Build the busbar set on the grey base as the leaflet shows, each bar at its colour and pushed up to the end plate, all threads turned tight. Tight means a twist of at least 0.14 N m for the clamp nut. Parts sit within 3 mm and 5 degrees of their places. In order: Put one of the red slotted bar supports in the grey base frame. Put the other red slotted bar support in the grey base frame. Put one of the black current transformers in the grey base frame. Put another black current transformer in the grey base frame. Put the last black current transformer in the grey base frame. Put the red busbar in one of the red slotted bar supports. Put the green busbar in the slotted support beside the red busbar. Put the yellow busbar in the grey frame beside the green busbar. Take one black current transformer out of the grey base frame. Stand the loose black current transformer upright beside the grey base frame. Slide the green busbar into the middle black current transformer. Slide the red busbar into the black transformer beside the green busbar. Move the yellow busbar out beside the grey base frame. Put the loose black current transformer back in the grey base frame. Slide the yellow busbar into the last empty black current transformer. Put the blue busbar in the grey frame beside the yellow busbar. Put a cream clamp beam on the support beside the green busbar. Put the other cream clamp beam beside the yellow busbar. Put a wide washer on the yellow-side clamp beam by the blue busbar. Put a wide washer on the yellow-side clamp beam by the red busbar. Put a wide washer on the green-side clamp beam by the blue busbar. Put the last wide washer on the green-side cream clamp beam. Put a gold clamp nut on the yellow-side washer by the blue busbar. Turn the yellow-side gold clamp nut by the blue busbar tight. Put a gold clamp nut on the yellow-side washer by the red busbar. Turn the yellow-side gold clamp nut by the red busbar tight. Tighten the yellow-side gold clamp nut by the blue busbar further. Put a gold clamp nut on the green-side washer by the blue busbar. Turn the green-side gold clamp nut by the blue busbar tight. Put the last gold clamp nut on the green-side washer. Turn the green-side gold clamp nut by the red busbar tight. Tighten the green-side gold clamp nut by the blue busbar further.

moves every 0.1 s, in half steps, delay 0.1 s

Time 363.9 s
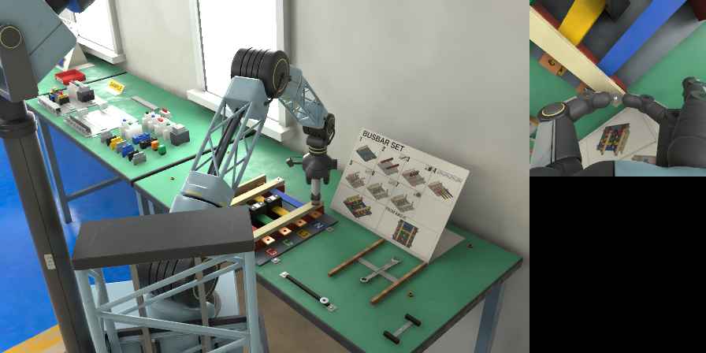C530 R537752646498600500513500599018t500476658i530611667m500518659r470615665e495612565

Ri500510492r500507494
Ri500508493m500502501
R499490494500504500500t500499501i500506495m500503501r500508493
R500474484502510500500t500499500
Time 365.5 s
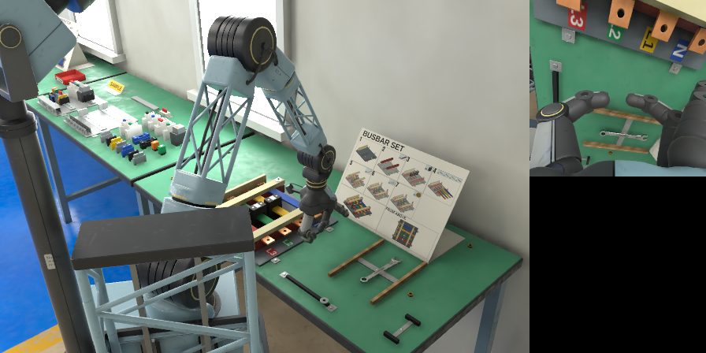C530 R533750584502600505561495579025t500475658i530624657m500523660r470625657e487584535

R498512393498510500500
R498512393498510500500
R500514391500512500500
R500514393500514500500
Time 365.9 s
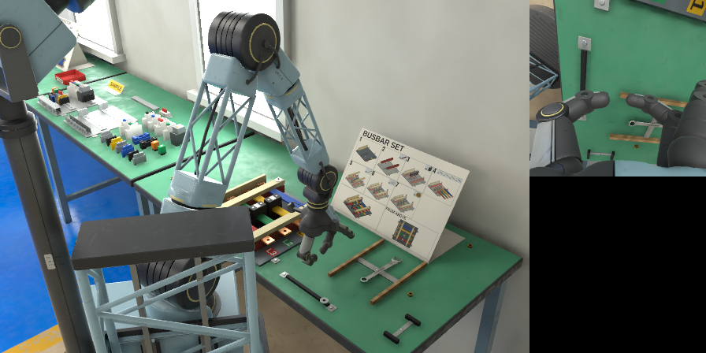C530 R532752564502600504566495575025t500475658i530624657m500523660r470625657e488581528

R498514395498516498500
R499516401498516498500
R500520423500514500500
R501524449500510500500
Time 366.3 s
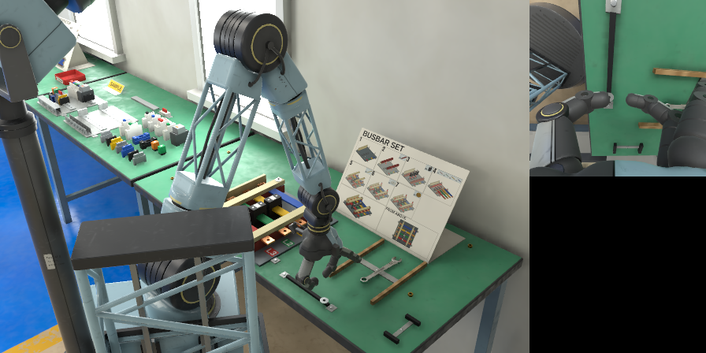C530 R532756542504600504574494567025t500475658i530624657m500523660r470625657e492579518

R501520474
R499510490498502500500
hold
hold
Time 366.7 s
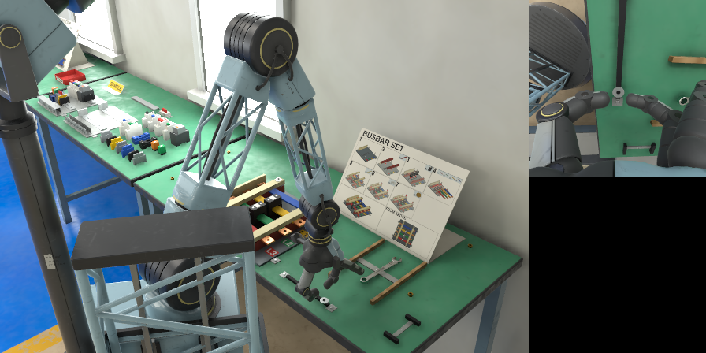C530 R532759537504600504577495564025t500475658i530624657m500523660r470625657e497580517

hold
hold
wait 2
R506516497
R514530496
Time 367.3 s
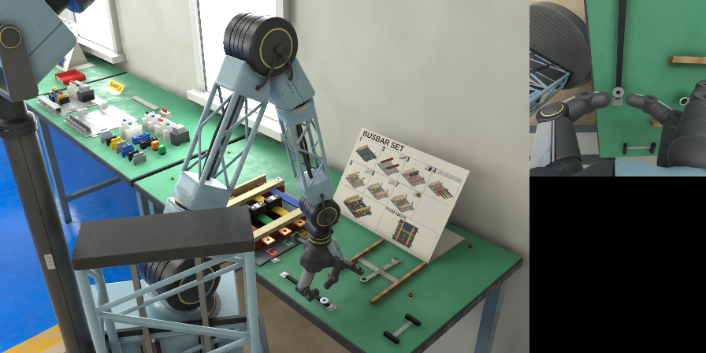C530 R532759537504600504577495564025t500475658i530624657m500523660r470625657e497580517

R512536496
R506530497
R500518500
hold
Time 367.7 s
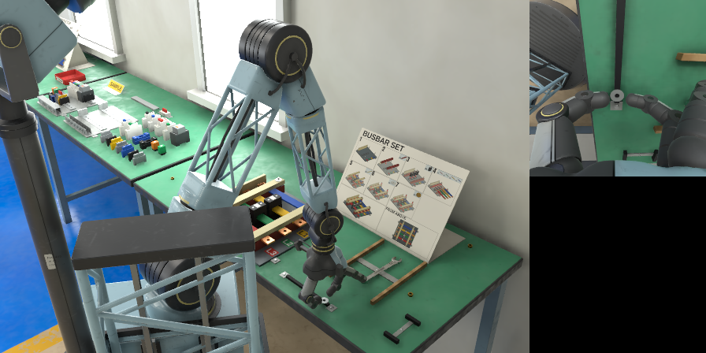C530 R534766536503600503577495564025t500475658i530624657m500523660r470625657e505585519

hold
Rt500502500m500498500
Rt500505500m500495500
Rm500495500
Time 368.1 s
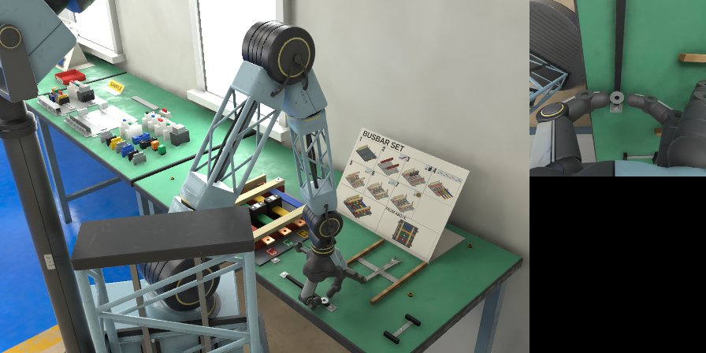C530 R534767537504600504576495564023t500476658i530624657m500522660r470625657e506586520

Rt500504500m500495500
Rt500503500m500495500
Rt500498500m500499500
Rt500499499i500499501m500497498r500497503
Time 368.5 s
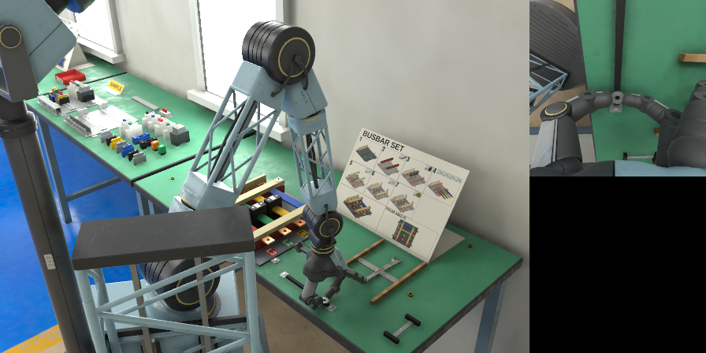C530 R534766537504600504577495564014t500480658i530624657m500518661r470625657e506585519

Ri500496503r500493506
Rt500502500i500495505m500497499r500493506
Rt500502500i500495504r500494505
Ri500493505r500495504
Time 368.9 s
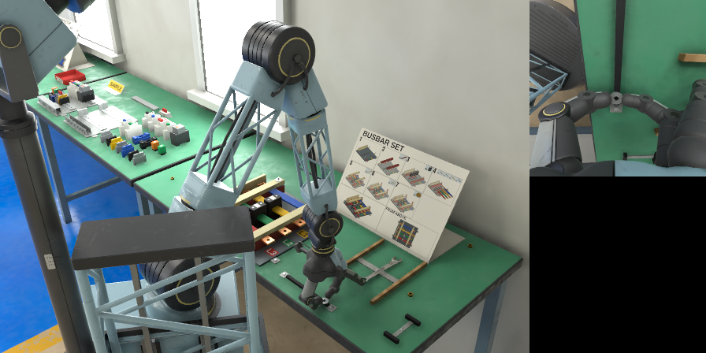C530 R534766536504600504577495564014t500479658i530620661m500516659r470619662e506586520

Rt500502499i500494505r500496503
Ri500494504m500497499
hold
R500494500i500498501r500498501
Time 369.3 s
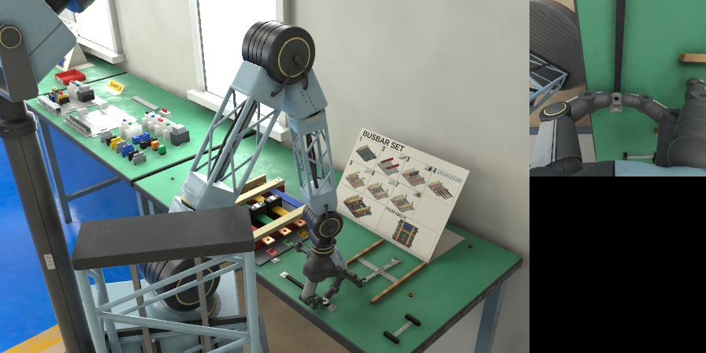C530 R534766536504600504577495564013t500479657i530613667m500516660r470614666e506586520

R500486500i500499501
R495474505500504500500r500497502
R489466511500510500500
R474464530498520500500e441476512
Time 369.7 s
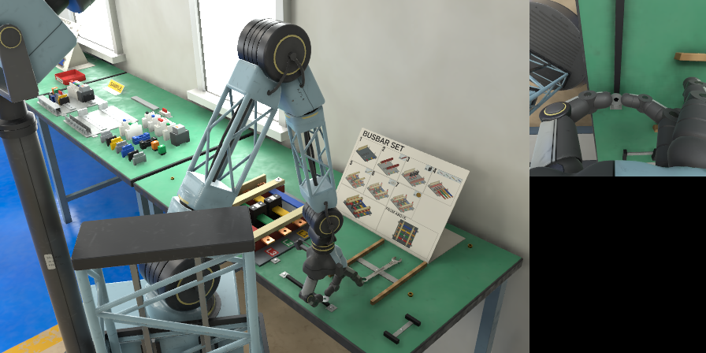C530 R534764537504600504577495563012t500479657i530611667m500515660r470612667e502583519

R460466548498530500500e434480521
R446470564498534502500e433484525
R439474573498536502500e436488522
R435476577498534502500e446490519
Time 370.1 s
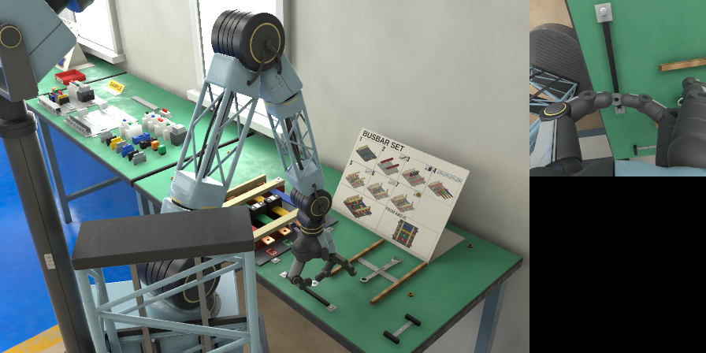C530 R526756546504600502588496547012t500479657i530611668m500515660r470611668e489579522

R432480579498530502500e458494516
R432484579500524502500e464496517
R432484579500522502500e458500522
R430484580500520502500e453500524
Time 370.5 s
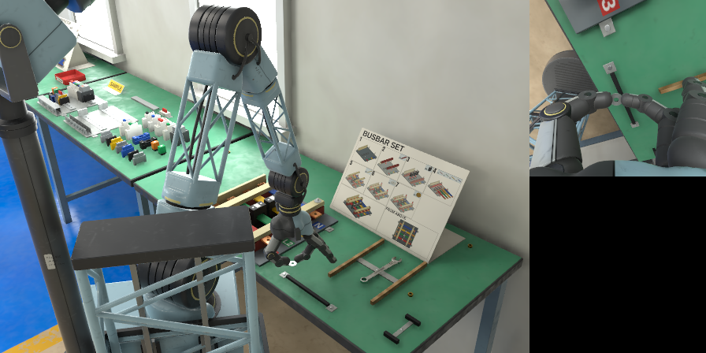C530 R510751565503600500597497524012t500479657i530611668m500515660r470611668e476577528

R430486580500520502500e453502526
R430486580500522502500
R427486576500524502500
R428486570500526502500
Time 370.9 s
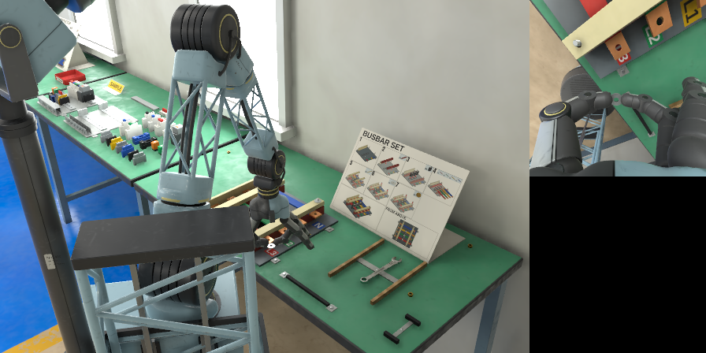C530 R496748581502600500599498510012t500480657i530611668m500515660r470611668e467578532

R434488565502530502500
R452500549502526502500
R469512528500516502500
R488514514500508502500
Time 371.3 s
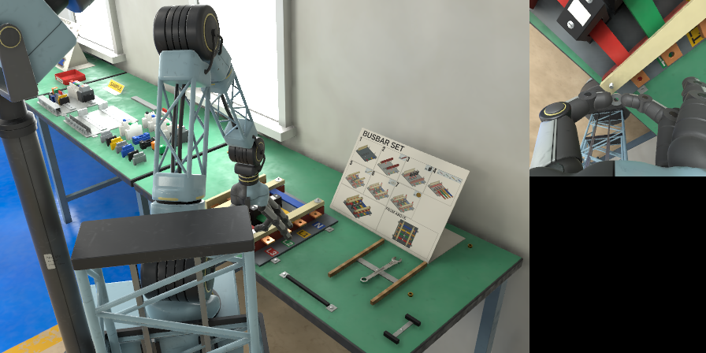C530 R483747594501600500599499490012t500480657i530611668m500515660r470611668e458580538

hold
hold
hold
hold
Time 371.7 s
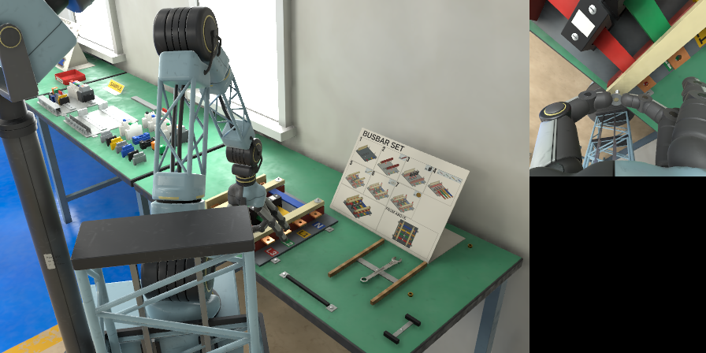C530 R481748596500600500599500486012t500480657i530611668m500515660r470611668e457581540

hold
hold
R501498490502500500500
R502498482
R500498486502500502500
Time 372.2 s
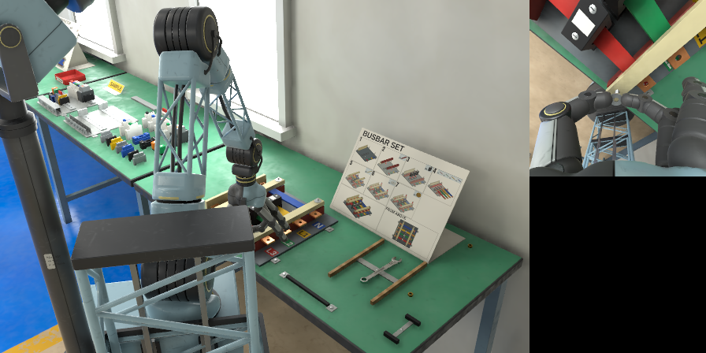C530 R481748595500600501599500486012t500480657i530611668m500515660r470611668e458580538

R499500496
R500500500500500500500
hold
R500500500
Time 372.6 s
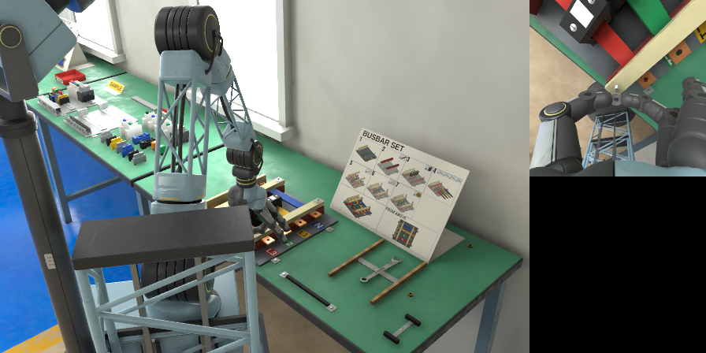C530 R481748594500600501599500486012t500480657i530611668m500515660r470611668e458580538

hold
hold
hold
R501502506502500500500
R504504512
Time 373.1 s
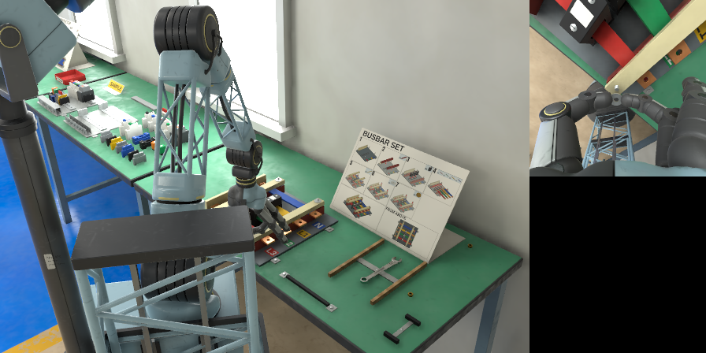C530 R481748594500600501599500486012t500480657i530611668m500515660r470611668e458580538

R504504514502500498500
R502504512504500498500
R501502506
hold
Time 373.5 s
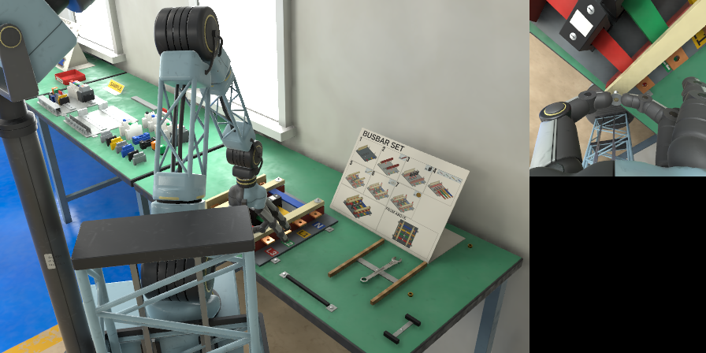C530 R482749596501600503599499486012t500480657i530611668m500515660r470610668e458581539

hold
hold
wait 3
R498502502
R496504502498502498500
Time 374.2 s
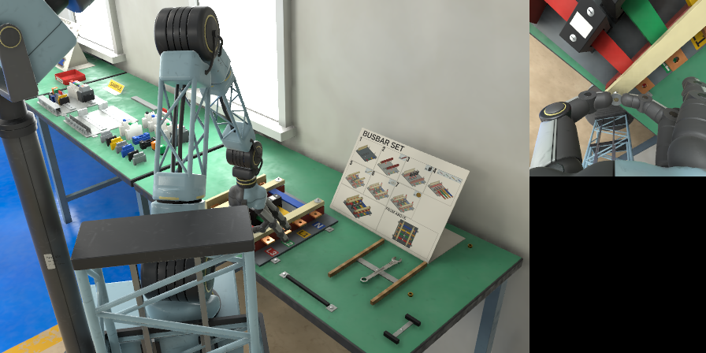C530 R482749596501600504599499486012t500480657i530611668m500515660r470611668e458581539

R498506500
R498506500498500500500
R500506500
R500506500
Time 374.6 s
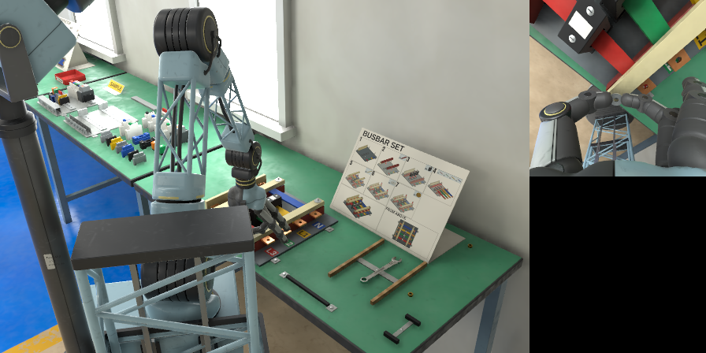C530 R482750597501600502599499486012t500480657i530611668m500515660r470611668e457582541

R500508500
R500508498
R500508498
R500506498
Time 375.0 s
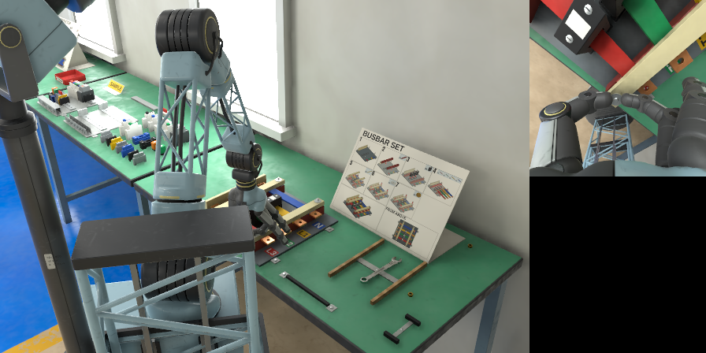C530 R482752597501600502599499486012t500480657i530611668m500515660r470610668e458582542

R500504500
hold
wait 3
Rm500499500
Rt500499500m500499500
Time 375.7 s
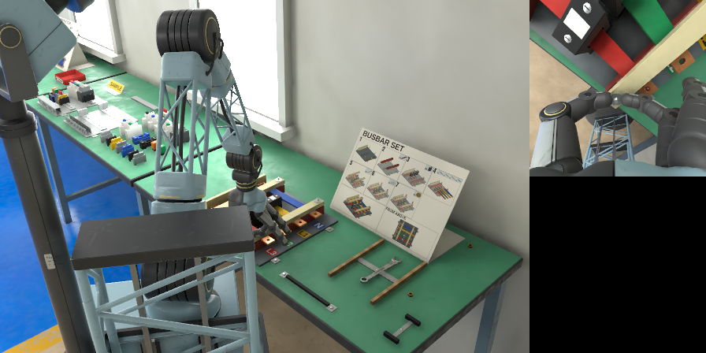C530 R482753597501600502599499486012t500480657i530611668m500515660r470611668e458583543

Rm500501500
hold
Rt500498500m500502500
Rt500497500i500504497m500505500r500504497
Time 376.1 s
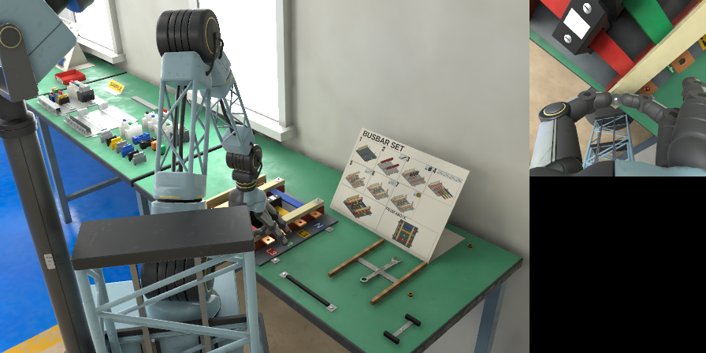C530 R482753597501600502599499486013t500479657i530611668m500515660r470611668e458583543

Ri500509494m500505500r500509494
Ri500510492m500504500r500511492
Ri500509493r500509493
Ri500506495r500505495
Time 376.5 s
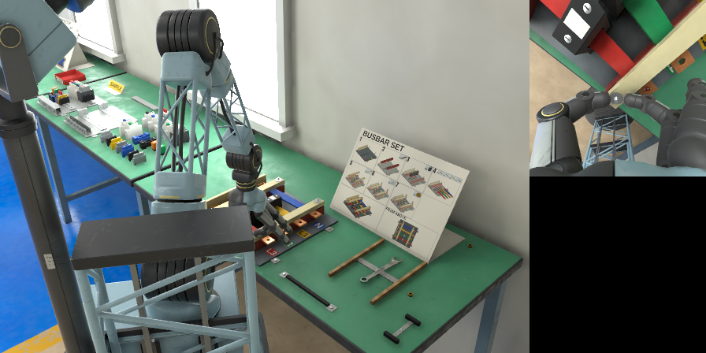C530 R482753597501600502599499486021t500476657i530619661m500521660r470620661e458583543

Rr500503497
Rt500500501i500501499r500503497
Ri500502498r500503497
hold
Rr500503497
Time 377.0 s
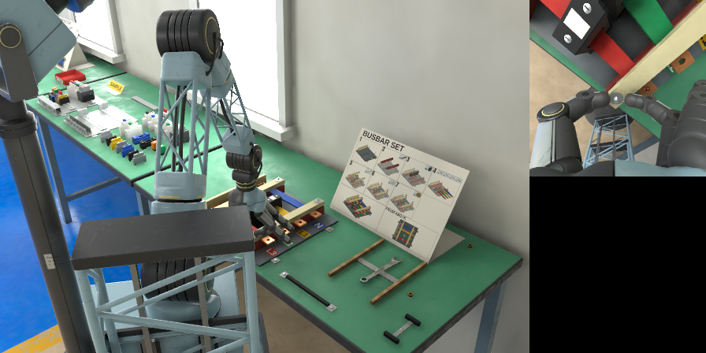C530 R482753597501600502599499486022t500476658i530623659m500521660r470621661e458583543

R498488500500498500500t500504500i500502498m500497500
R495468505500496500500t500502499i500501499m500497499
R482460520500484498500t500507497i500499501m500490495r500502498
R464466545499464496500t500502500i500503498m500498500r500505496
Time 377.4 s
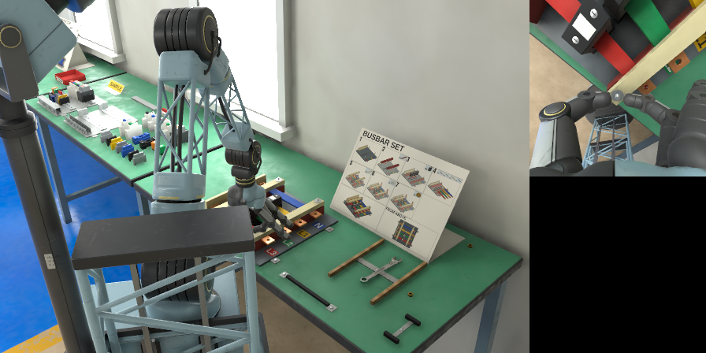C530 R480747598502600502600498491014t500479657i530622660m500517658r470619662e456580539

R446476566499448496500t500503499i500502498m500496499r500504496
R435480575499438496500t500506497i500498502m500490496r500501499
R434484579501436496500t500500501i500503497m500503502r500505496
R432488581501436496500i500504497r500503497e493516525
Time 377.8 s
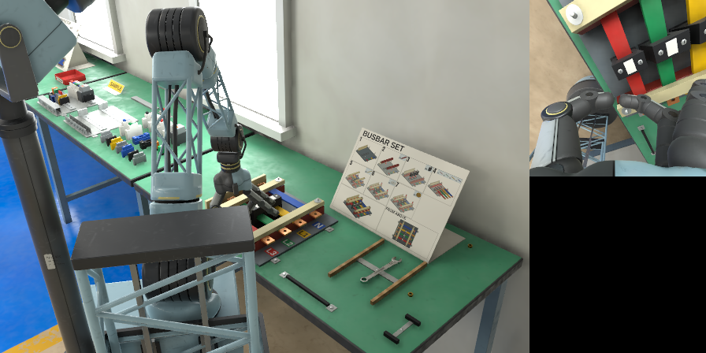C530 R467742614504600503594495534003t500483656i530621660m500510656r470619662e452582542

R434494581503436496500t500497502r500505496
R434498581503436496500i500501499m500503501r500505496
R432500581504438498500
R434504583504440498500i500501499r500503497
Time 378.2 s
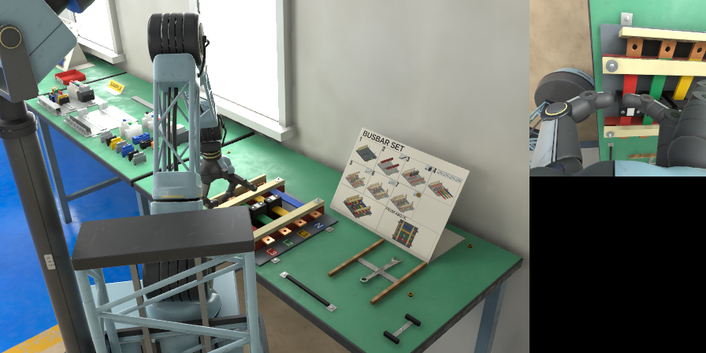C530 R455742630505600506571492569013t500481658i530624658m500517660r470623659e450585547

R438506583506442499500
R438510583506444499500
R438512585506446499500
R438514585506448499500
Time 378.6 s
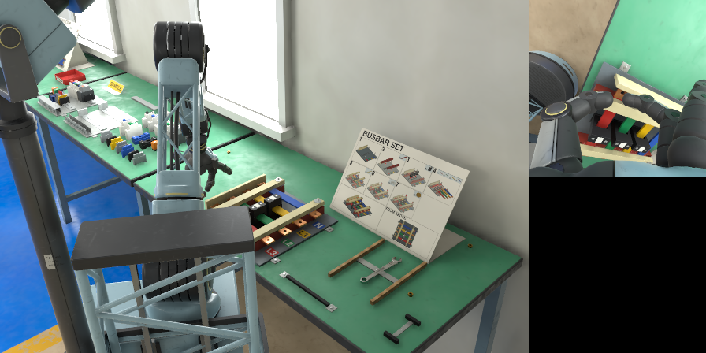C530 R439744650503599511531488594013t500481658i530623658m500517660r470624657e450595560

R442516584506452499500
R443518586504454499500
R445520588504456501500
R445520588504460501500
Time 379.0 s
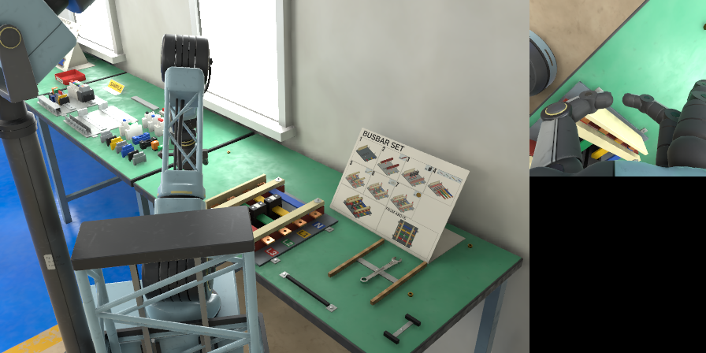C530 R428747667500599514499486599013t500481658i530623658m500517660r470624657e450603569

R447518588506462501500e509568555
R447518590506462501500e509572555
R453520591504464501500e503580554
R451518591504464503500
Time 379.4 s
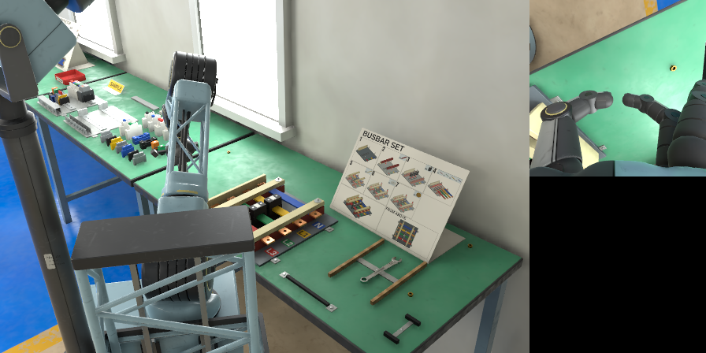C530 R417751686495599515471484594013t500481658i530623658m500518660r470624657e451618581

R451518589504464503500
R455514587506466501500
R458514582506466501500
R461512576504468503500
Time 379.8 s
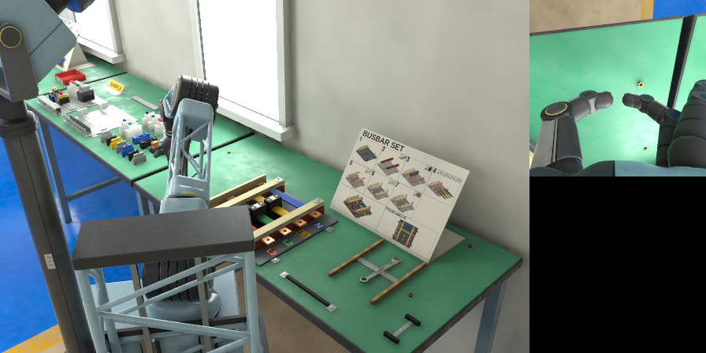C530 R406754707490598515444482581013t500481658i530623658m500518660r470624657e448644595

R466514567504472503500
R476520546504480501500
R485528524502490500500
R493520511502496500500
